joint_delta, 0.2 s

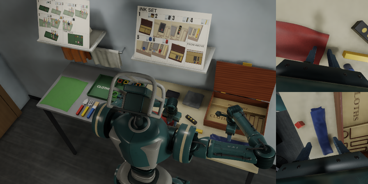R joints 110 86 -124 122 84 -78 -54, 336 -381 112, 0 0 -100, 100 0 0, 73. L joints 56 10 -83 97 57 -98 79, 362 -17 18, 0 7 -100, -8 -99 -7, 36. Torso joints 429. Base. Camera -568 -419 1512, 56 36 -75, 39 -91 -15

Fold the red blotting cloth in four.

L496502495496495508491499 B500500500
